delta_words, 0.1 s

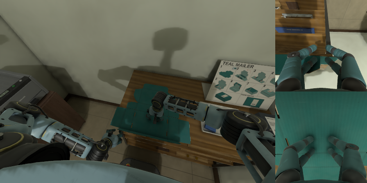R 114 668 293, 0 100 1, -97 0 24, 36, tips 19 -27 131, 19 26 131, -19 26 131, -19 -25 131. L -131 670 183, 15 81 56, -97 2 23, 20, tips 19 18 131, 19 -18 131, -19 -18 131, -19 18 131. Base. Camera 1545, 0 79 61, 100 0 0

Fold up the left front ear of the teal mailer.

R right 2 down 11 near 2 tipaway 0 open 3t501499501i500502501m500502501r500500500 L right 11 up 6 away 37 tipnear 4 tipleft 1t500500500i500500500m500500500r500500500 B500500500
